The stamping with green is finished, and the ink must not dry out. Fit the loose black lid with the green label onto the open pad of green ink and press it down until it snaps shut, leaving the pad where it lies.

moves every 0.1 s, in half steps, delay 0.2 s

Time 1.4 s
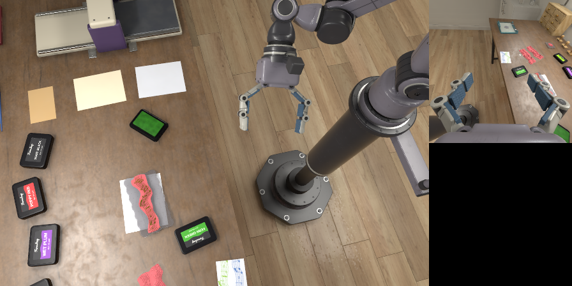C569 R537657318495551414401489499106

hold
R495506493500498500500
R485518487500496498500
R470534473502492498500
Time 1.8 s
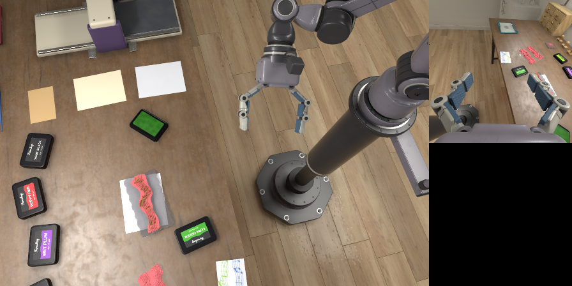C569 R537657317495551414401489499106

R457550462504488498500
R450562453504486496500
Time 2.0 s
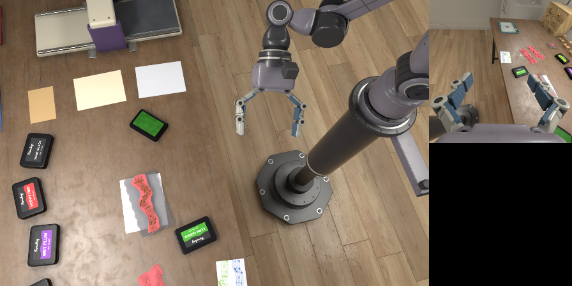C569 R535660316497551414401490497106

R444566449504484496500
R442568449504484496500
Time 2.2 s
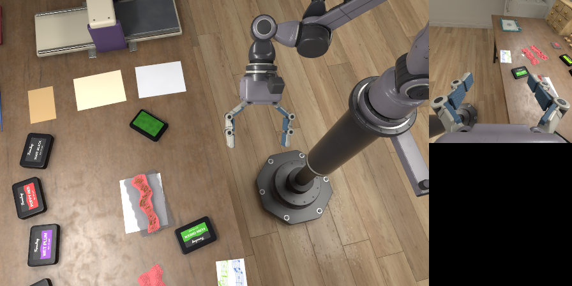C569 R528668309503552415401491490106

R444568449504484496500
R444568449504486496500
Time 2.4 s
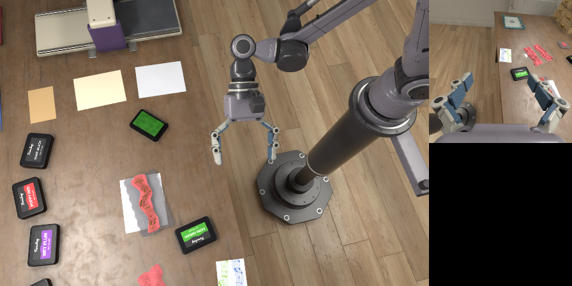C569 R522675304510553416402493484106

R442566449506486497500
R442568449506484497500
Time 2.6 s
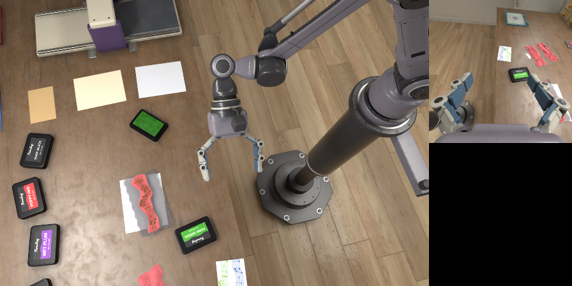C569 R518681299514554417402494479106

R442568449504484498500
R444566451504486498500
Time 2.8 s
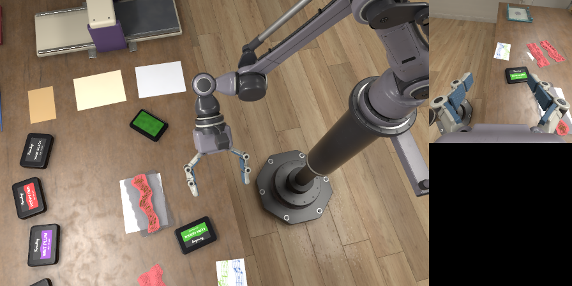C569 R510691292522556420404497472106

R446562451504486496500
R455552460504488496500
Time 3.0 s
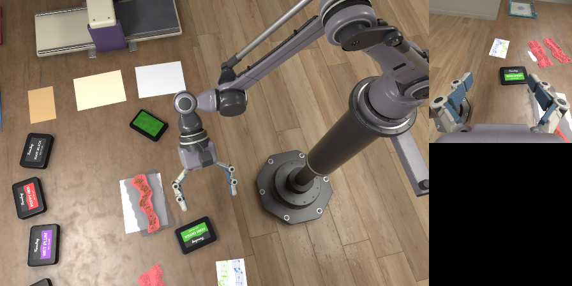C569 R504698286527557422406498466106

R468538473502492498500
R483522484
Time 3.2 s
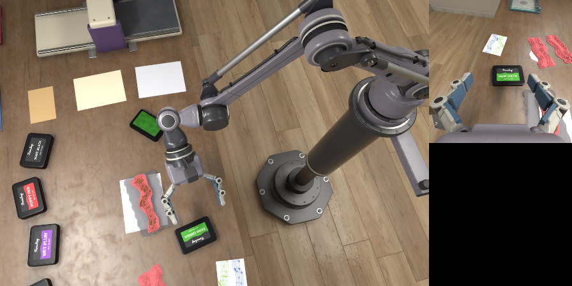C569 R499704281532558425408500461106

R493508493
hold
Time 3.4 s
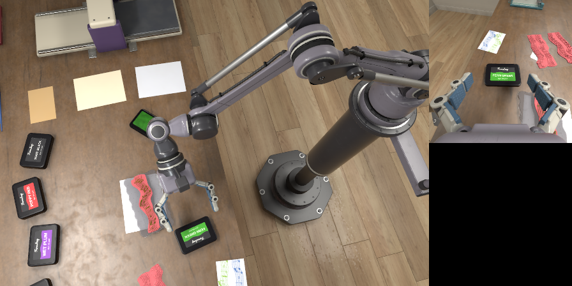C569 R497707279533557425409500459106

hold
R502500500
